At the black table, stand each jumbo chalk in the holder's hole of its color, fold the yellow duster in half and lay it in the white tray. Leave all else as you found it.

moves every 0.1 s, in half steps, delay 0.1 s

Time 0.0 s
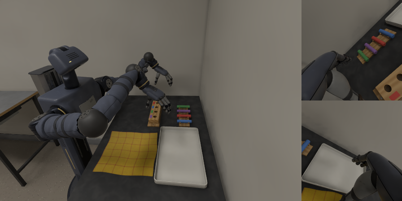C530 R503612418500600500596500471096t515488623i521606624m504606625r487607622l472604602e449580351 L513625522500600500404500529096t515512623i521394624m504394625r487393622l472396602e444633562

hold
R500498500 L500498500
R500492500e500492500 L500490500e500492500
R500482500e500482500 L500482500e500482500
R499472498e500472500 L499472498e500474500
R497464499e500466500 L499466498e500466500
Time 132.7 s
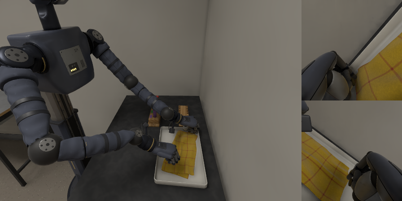C530 R518655372529596496595471490000t521544581i517548625m506544574r490540566l477539560e417589333 L555668434532592523406528518000t521456581i517453624m506457574r490460566l478461560e462601479

hold
L500496500
R504500499 L500488500
R515500497498500501500 L498474501
R529502493494500502500e527490511 L494460502e501504531
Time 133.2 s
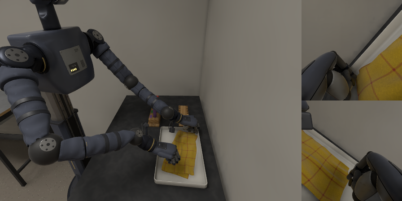C530 R520655371529596496595471490000t521544581i517548625m506544574r490540566l477539560e418589334 L555665434532592523406528518000t521456581i517452625m506457574r490460566l478461560e461602481

R546504489488500500500e541488523 L487444502
R558504486487500502500 L478436507496500501500
R564506485487500502500 L463434510491500501500
R563508483487500502500 L448436512487500502500
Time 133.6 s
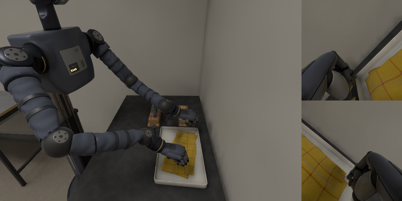C530 R532657368528595487595471493000t521544581i517548625m506544574r490540566l477539560e428586340 L549651435532593518406529517000t521456581i517452625m506457574r490460566l478461560e459604491

R555516486488500500500 L438442514482502502500
R543526489488500500500 L433448518481500503500
R524534494 L431450519479500504500
R511536498 L432450516479500504500e465508556
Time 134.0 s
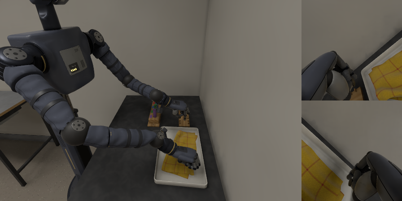C530 R540661366527594481596472495000t521544581i517548625m506544574r490540566l477539560e436587352 L537641438530595506405529514000t521456581i517452625m506457574r490460566l478461560e451608504

R502534499 L444460513483500504500
R500524500 L461472509489500502500
R500518500 L479486504494500502500
R500514500
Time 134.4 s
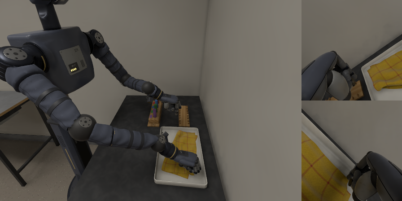C530 R540667365527594481596471495000t521544581i517548625m506544574r490540566l477539560e437589357 L527635440529596497405529511000t521456581i517452625m506457574r490460566l478461560e446609511

R500510500
R500506500
hold
Ri500498500
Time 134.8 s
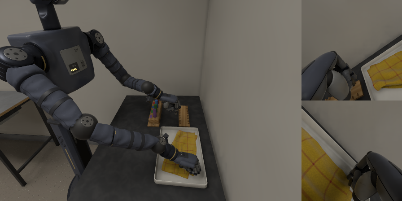C530 R540669365527594481596471495000t521544581i517548625m506544574r490540566l477539560e437589359 L527635440529596497405529511000t521456581i517452625m506457574r490460566l478461560e446609511

Ri500499500
L500500500
hold
R498502497
R496502491i500501500
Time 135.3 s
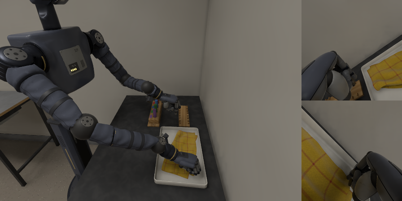C530 R540669365527594481596471495000t521544581i517547624m506544574r490540566l477539560e437589359 L527635440529596497405529511000t521456581i517452625m506457574r490460566l478461560e446609511

R493502486
R491502482
R488502482i500502501
R486502483i499503501
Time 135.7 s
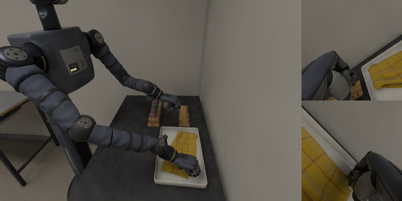C530 R538669362527594481596471495000t521544581i517549625m506544574r490540566l477539560e435589355 L527635440529596497405529511000t521456581i517452625m506457574r490460566l478461560e446609511

R489502486i500501501
R492500491i500497499
R495500496
R497502499i500497499
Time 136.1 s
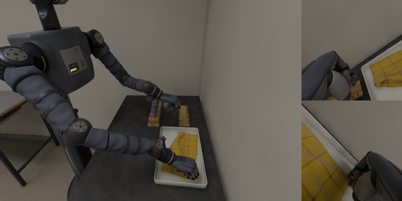C530 R537669360527594481596471495000t521544581i517549625m506544574r490540566l477539560e433590352 L527635440529596497405529511000t521456581i517452625m506457574r490460566l478461560e446609511

hold
Ri500498499
R499500498
R499496498i500498499
R500488500i500497499e503490486
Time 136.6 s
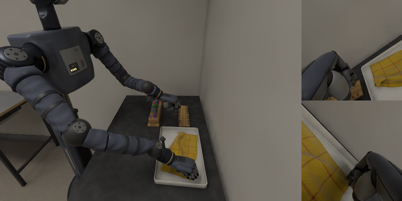C530 R536668360527594481596471494000t521544581i517547624m506544574r490540566l477539560e433590351 L527635440529596497405529511000t521456581i517452625m506457574r490460566l478461560e446609511

R500472500
R496458501i500500501
R490446499i499503501
R482436498503500501500i500502501
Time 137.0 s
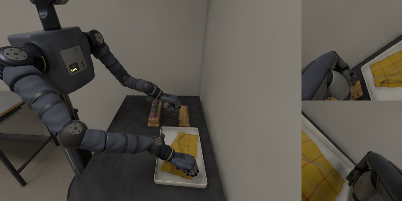C530 R535659360527594481596471494000t521544580i517546624m506544574r490540566l477539560e431586344 L527635440529596497405529511000t521456581i517452625m506457574r490460566l478461560e446609511

R466432491504500499500i500502501
R451434487509500499500e455468424
R436442482512500500500i500501500e445468423
R430446481514500500500e439470428
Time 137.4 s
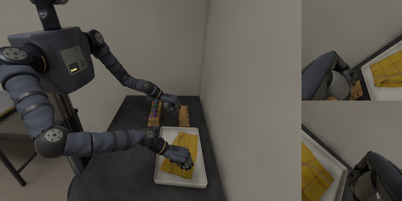C530 R526646358528595486595471493000t521544580i518547624m506544574r490540566l477539560e422580329 L528635440529596497405529511000t521456581i517452625m506457574r490460566l478461560e446609511

R429450479514500500500e433470434
R432450480513500498500e436470442
R444460484512500500500i499502501
R459472488510500501500
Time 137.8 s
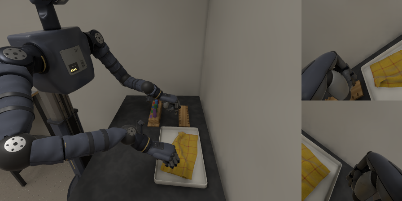C530 R511636354529596495595471490000t521544580i517547624m506544574r490540566l477539560e409574317 L527635439529596497405529511000t521456581i517452625m506457574r490460566l478461560e446609511

R480486494
R492496498
hold
hold
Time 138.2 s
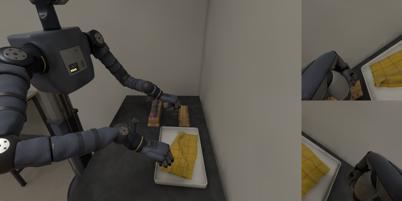C530 R509634353529596497595471489000t521544580i517548625m506544574r490540566l477539560e406573315 L527635440529596497405529511000t521456581i517452625m506457574r490460566l478461560e446609511

hold
Lt500499507i499492502m500500504r500500501
Lt498508529i499473505m499495523r500502513l501502505
Lt496532542i501456502m498472543r499493537l500500526
Lt495551534i503458499m498448544r497456553l497475546
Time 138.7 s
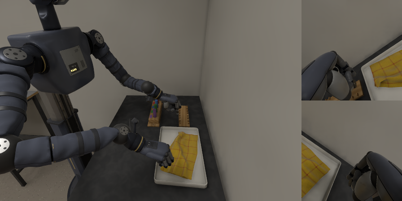C530 R509634353529596497595471489000t521544580i517548625m506544574r490540566l477539560e406573315 L527635440529596497405529511010t519464609i516427629m505451599r490462582l479464568e446609511

Lt497546515i504469496m499449527r498439542l493440538
Lt498528500i502481495m500465508r499448518l494437516
Lt499512497i502491497m500482500r500470500l498462498
Lt499505499r500487497l500487495
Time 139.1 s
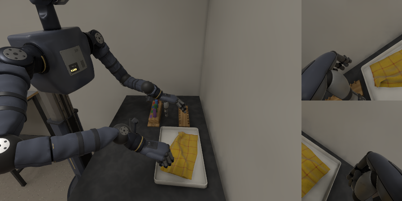C530 R509634353529596497595471489000t521544580i517548625m506544574r490540566l477539560e407573315 L527635440529596497405529511096t515510623i520398625m504398626r488400623l472401605e446609511

Ll500494497
Rt500500504i499505502m500500502
Rt499496522i499521504m499501515r500499508l501499502 Lr500499500
Rt496476540i500540503m498519539r499505531l501499519
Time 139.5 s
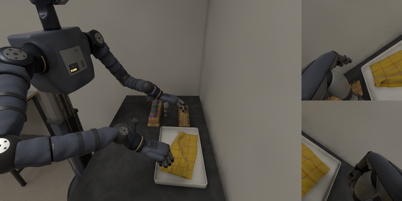C530 R509634353529596497595471489000t520543594i516558627m505543584r490539571l478538562e407573315 L527635440529596497405529511096t515512623i521399626m504394625r488393621l471395602e446609511

Rt495452538i501550499m498543547r498536553l498516542
Rt496449520i503540496m499553533r498564545l493549544
Rt498469505m500540513r499560522l493561524
Rt499486498i503510497m500523500r500530502l496547501
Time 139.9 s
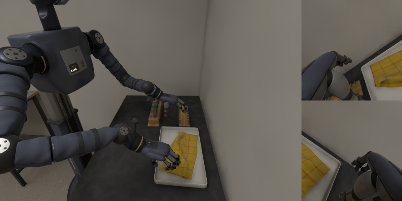C530 R509635353529596497595471489089t516494624i519601626m504594626r488595623l472580610e407573315 L527635440529596497405529511096t515512623i521399626m504394625r488393621l471395602e446609511

Rt499494499m500512500r500512498l501520494
Ri502504499l501509495
hold
Rt500499500m500501500
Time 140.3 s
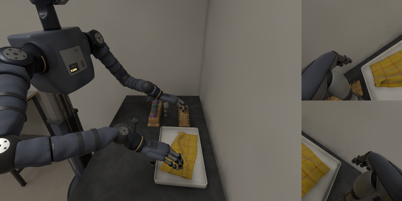C530 R509634353529596497595471489096t515488623i521605624m504606626r488607622l473601604e407573315 L527635440529596497405529511096t515512623i521399626m504394625r488393621l471395602e446609511

hold
hold
hold
hold
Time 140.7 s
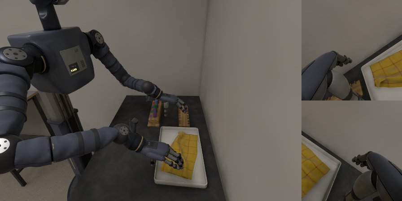C530 R509634353529596497595471489096t515488623i521606624m504606626r488607622l473601604e407573315 L527635440529596497405529511096t515512623i521399626m504394625r488393621l471395602e446609511

hold
hold
hold
hold
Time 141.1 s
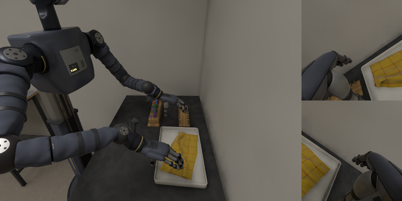C530 R509634353529596497595471489096t515488623i521606624m504606626r488607622l473601604e407573315 L527635440529596497405529511096t515512623i521399626m504394625r488393621l471395602e446609511

done
